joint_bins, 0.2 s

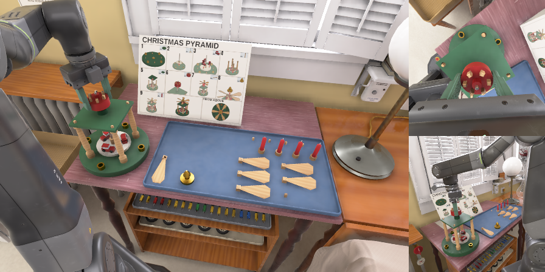R joints -51 16 83 0 81 -33, 378 283 218, 1 0 -100, 99 -11 1, 58. Torso joints 310. Base. Camera 61 -282 643, 60 38 -70, 54 -84 1

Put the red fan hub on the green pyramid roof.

128 129 129 128 126 128 124 128 128 128 128
